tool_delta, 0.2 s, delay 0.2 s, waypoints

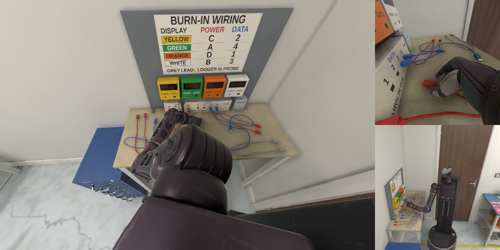R 71 579 488, 33 71 62, 88 0 -47, 16, tips 13 20 105, 13 59 105, 5 37 62, -8 34 55, -18 33 50. Base. Head -78 52. Camera 605, 0 79 61, 100 0 0

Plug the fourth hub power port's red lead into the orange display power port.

R497501520500501500501t500500500i500500500m500500500l501500499 B500500500
